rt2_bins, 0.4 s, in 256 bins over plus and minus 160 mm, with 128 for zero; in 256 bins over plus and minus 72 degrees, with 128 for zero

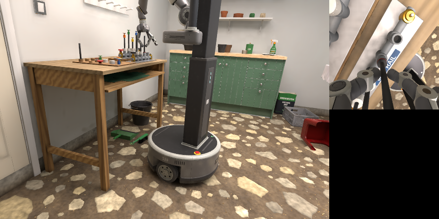R 516 -118 983, -8 -5 -100, -76 -65 9, 11, tips 0 -19 176, 30 109 169, 0 16 178, -30 106 170. Base. Camera -606 1357 999, 48 -81 -32, -85 -52 5

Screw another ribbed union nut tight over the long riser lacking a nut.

0 110 155 169 132 131 137 173 128 115 128 128 138 120 128 142 128 128 137 123 128 128 128
